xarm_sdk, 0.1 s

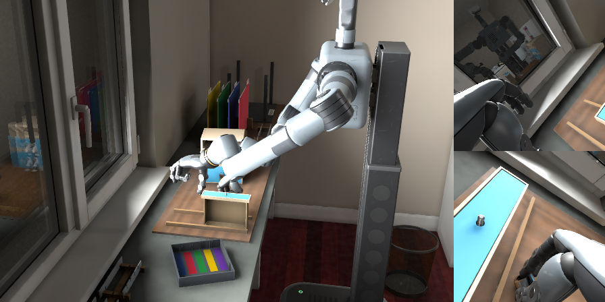R 400 157 49, -25 7 -97, 94 -21 -26, 21, tips 17 23 124, 24 53 125, 6 67 125, -13 41 66. L 510 358 212, 24 -10 -97, -91 33 -26, 71, tips 17 -3 124, 28 -90 125, 6 -91 125, -13 -40 66. Base. Camera 99 1905 967, 17 -91 -37, -98 -18 1
right.set_servo_cartesian([400.4, 157.3, 48.7, -165.1, -0.7, 77.1])
right.set_gripper_position(184)
right.move_thumb(17.2, 22.8, 123.6)
right.move_index(24.0, 53.1, 125.3)
right.move_middle(5.6, 67.1, 124.7)
right.move_ring(-13.1, 40.6, 66.3)
left.set_servo_cartesian([509.5, 357.7, 211.9, -165.1, -0.6, -110.3])
left.set_gripper_position(629)
left.move_thumb(16.8, -3.1, 123.6)
left.move_index(27.6, -90.5, 124.8)
left.move_middle(5.6, -90.8, 124.6)
left.move_ring(-13.1, -40.0, 66.5)
base.move(0.0, 0.0, 0.0)

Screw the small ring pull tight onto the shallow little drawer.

right.set_servo_cartesian([400.2, 157.5, 48.7, -165.1, -0.7, 77.1])
right.set_gripper_position(16)
right.move_thumb(17.2, 34.1, 122.1)
right.move_index(24.2, 51.1, 123.7)
right.move_middle(5.6, 61.6, 123.3)
right.move_ring(-13.1, 40.6, 63.3)
left.set_gripper_position(632)
left.move_thumb(16.9, -3.0, 123.6)
left.move_index(28.0, -90.3, 124.8)
left.move_middle(5.6, -91.5, 124.6)
left.move_ring(-13.2, -40.2, 66.0)
